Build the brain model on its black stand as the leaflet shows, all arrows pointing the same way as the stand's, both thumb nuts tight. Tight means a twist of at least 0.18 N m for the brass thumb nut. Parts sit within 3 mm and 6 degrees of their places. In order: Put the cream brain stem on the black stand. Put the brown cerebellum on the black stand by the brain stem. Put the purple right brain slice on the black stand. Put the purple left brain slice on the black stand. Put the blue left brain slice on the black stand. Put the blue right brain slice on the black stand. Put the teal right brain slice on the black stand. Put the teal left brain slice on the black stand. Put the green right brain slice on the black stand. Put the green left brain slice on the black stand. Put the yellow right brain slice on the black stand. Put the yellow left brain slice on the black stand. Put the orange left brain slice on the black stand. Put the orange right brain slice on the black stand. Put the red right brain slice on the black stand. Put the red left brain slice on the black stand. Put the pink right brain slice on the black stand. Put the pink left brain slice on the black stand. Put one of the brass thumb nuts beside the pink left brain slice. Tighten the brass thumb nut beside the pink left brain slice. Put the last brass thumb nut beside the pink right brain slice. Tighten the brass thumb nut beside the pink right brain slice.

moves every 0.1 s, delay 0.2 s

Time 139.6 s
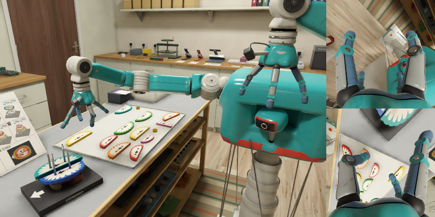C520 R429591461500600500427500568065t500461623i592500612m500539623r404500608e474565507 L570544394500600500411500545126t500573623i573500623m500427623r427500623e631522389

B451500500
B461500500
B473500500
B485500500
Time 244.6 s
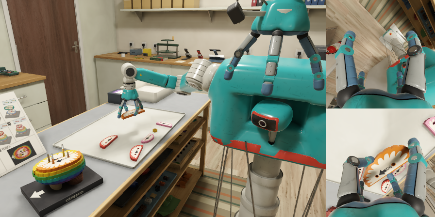C520 R459608525500600500574500433044t500472622i576500622m500529622r424500621e527577543 L546524351500600500411500546126t500573623i573500623m500427623r427500623e609501350

R471489446e455483488
R473489445e454483483
R475489443e455479480
R477488443e456478476
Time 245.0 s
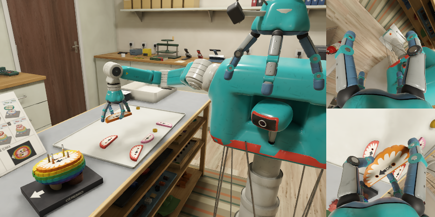C520 R446603502500600500574500433044t500472622i576500622m500529622r424500621e506569541 L546524351500600500411500546126t500573623i573500623m500427623r427500623e609501350

R479488443e457486469
R481489442e459490464
R483490441499501500500
R486491440
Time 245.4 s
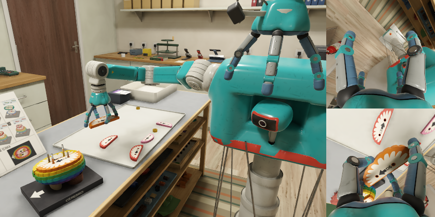C520 R435598477500600500574500433044t500472622i576500622m500529622r424500621e485561530 L546524351500600500411500546126t500573623i573500623m500427623r427500623e609501350

R488493440
R490495446
R492496453
R494497458e485473466
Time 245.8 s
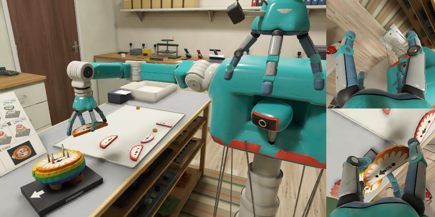C520 R429594451501600500574500433044t500472622i576500622m500529622r424500621e469553513 L546524351500600500411500546126t500573623i573500623m500427623r427500623e609501350

R494498464499500501500e488482469
R494499469e489499472
R495499471e490516475
R496500468499500500500e490523470
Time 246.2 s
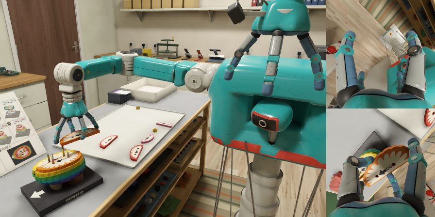C520 R426593434500600501574500433044t500472622i576500622m500529622r424500621e461542499 L546524350500600500411500546126t500573623i573500623m500427623r427500623e609501350

R497501461e489525458
R497500457
R498499465500500500500
R499500479e497501476
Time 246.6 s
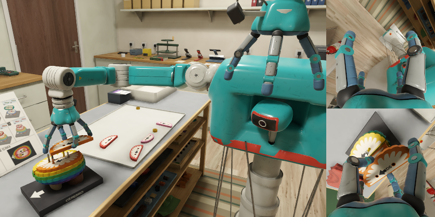C520 R424593418500600500574500433044t500472622i576500622m500529622r424500621e456552485 L546524351500600500411500546126t500573623i573500623m500427623r427500623e609501350

R499500492
hold
R499500501499500500500
hold
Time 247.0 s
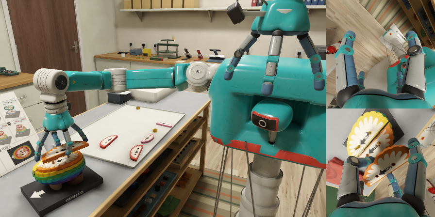C520 R424592410500600501574500433044t500472622i576500622m500529622r424500621e454554474 L546524350500600500411500546126t500573623i573500623m500427623r427500623e609501350

hold
hold
hold
hold
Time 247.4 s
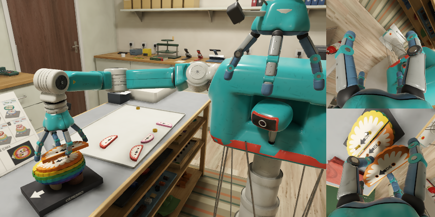C520 R423593409500600500574500433044t500472622i576500622m500529622r424500621e454554474 L546524351500600500411500546126t500573623i573500623m500427623r427500623e609501350

R492500507
R485500513
R481500517
R480500518500499500500
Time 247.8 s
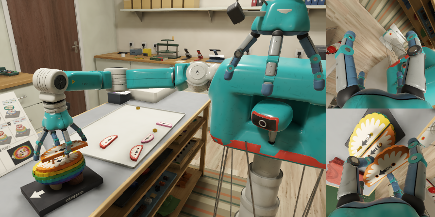C520 R421593411500600500574500433044t500472622i576500622m500529622r424500621e454554475 L546524350500600500411500546126t500573623i573500623m500427623r427500623e609501350

R480500517
R480500516
R485500513
R490500509
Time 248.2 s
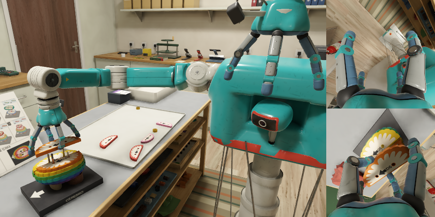C520 R414593419500600500575500433044t500472622i576500622m500529622r424500621e454552477 L546524351500600500411500546126t500573623i573500623m500427623r427500623e609501350

R494501506
R495501504
R496502503
R497503502
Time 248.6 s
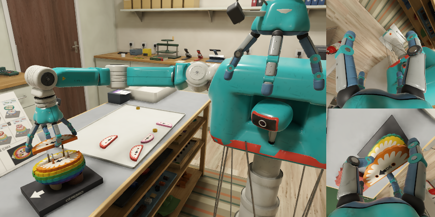C520 R410593422500600500575500433044t500472622i576500622m500529622r424500621e454551478 L546524351500600500411500546126t500573623i573500623m500427623r427500623e609501350

R498505502
R498505501
R499507501
R499508501
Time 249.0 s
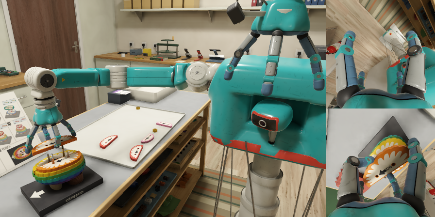C520 R409595423500600500575500433044t500472622i576500622m500529622r424500621e455552478 L546524351500600500411500546126t500573623i573500623m500427623r427500623e609501350

R499509501
R499509501
R499509501
R499507501500499500500
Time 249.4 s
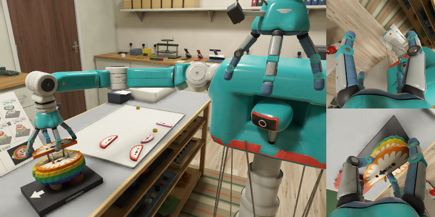C520 R409598423500600500575500433044t500472622i576500622m500529622r424500621e455553479 L546524351500600500411500546126t500573623i573500623m500427623r427500623e609501350

R499504501
hold
hold
R499500501
